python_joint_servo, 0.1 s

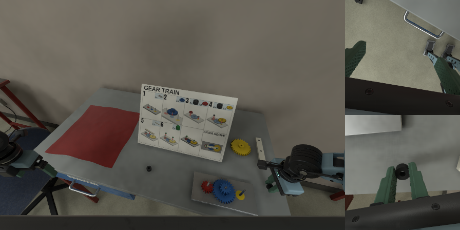R joints 89 75 -115 119 -113 61 -35, 315 -382 838, 0 -1 -100, 100 -7 0, 21. L joints 48 87 -57 110 80 -72 24, 334 493 910, -1 0 -100, 0 -100 0, 110. Torso joints 502. Base. Head 0 45. Camera 116 0 1429, 71 0 -71, 0 -100 0
right.servo_j([1.554, 1.302, -1.999, 2.073, -1.977, 1.059, -0.603])
right.gripper.move(0.021)
left.servo_j([0.837, 1.514, -0.995, 1.917, 1.399, -1.259, 0.415])
left.gripper.move(0.110)
torso.move(0.502)
base.move(0.000, 0.000, 0.000)
head.move(0.001, 0.787)

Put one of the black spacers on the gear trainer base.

right.servo_j([1.621, 1.356, -1.936, 2.171, -1.913, 1.179, -0.562])
right.gripper.move(0.000)
left.servo_j([0.837, 1.513, -0.996, 1.916, 1.399, -1.259, 0.415])
